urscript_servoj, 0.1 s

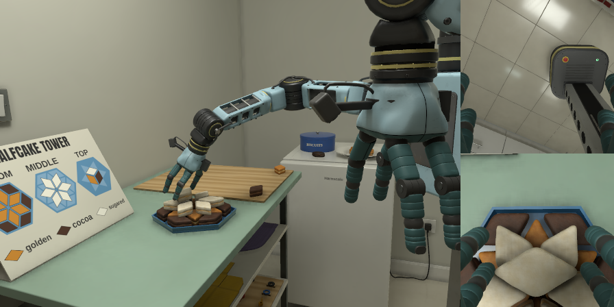R joints 100 58 -112 87 -111 63 -24, 608 -398 89, 42 -24 -88, -50 -87 0, 81, tips 19 -49 131, 19 49 132, -19 49 131, -19 -48 132. L joints 119 81 -90 119 -71 113 -48, 360 337 270, 0 0 -100, 0 -100 0, 112, tips 19 66 131, 19 -66 131, -19 -66 131, -19 66 131. Torso joints 728. Base. Camera 569 688 419, -10 -97 -21, -99 11 -4
servoj([1.7443, 1.0161, -1.9534, 1.5176, -1.9363, 1.0954, -0.4122]) # right
rq_move(69) # right
set_thumb([0.019, -0.049, 0.131]) # right
set_index([0.019, 0.049, 0.132]) # right
set_middle([-0.019, 0.049, 0.131]) # right
set_ring([-0.019, -0.048, 0.132]) # right
servoj([2.0856, 1.4092, -1.5761, 2.0740, -1.2390, 1.9643, -0.8388]) # left
rq_move(0) # left
set_thumb([0.019, 0.066, 0.131]) # left
set_index([0.019, -0.066, 0.131]) # left
set_middle([-0.019, -0.066, 0.131]) # left
set_ring([-0.019, 0.066, 0.131]) # left
set_torso([0.728])
set_base([0.000, 0.000, 0.0000])

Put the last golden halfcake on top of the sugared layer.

servoj([1.7855, 1.0591, -1.9381, 1.5568, -1.9204, 1.1385, -0.4454]) # right
rq_move(68) # right
set_ring([-0.019, -0.049, 0.132]) # right
servoj([2.0860, 1.4099, -1.5757, 2.0752, -1.2385, 1.9647, -0.8382]) # left
set_base([0.000, 0.000, -0.0002])
